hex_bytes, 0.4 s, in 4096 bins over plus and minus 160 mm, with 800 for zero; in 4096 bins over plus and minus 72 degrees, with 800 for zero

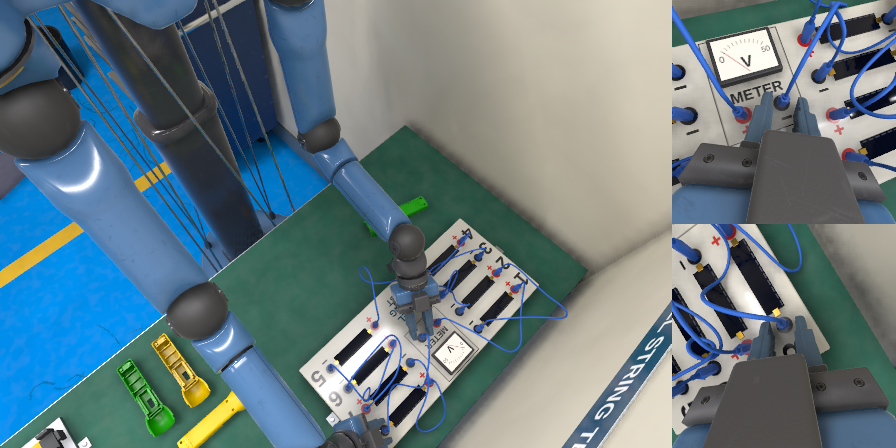R 86 958 -12, 53 83 20, 35 0 -94, 27. L 187 958 196, 20 71 -67, -96 1 -27, 27. Base. Camera 1011, -1 90 44, 100 1 0

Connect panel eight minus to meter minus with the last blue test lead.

8538076D68008008009358EE7F5719800800800921800800800
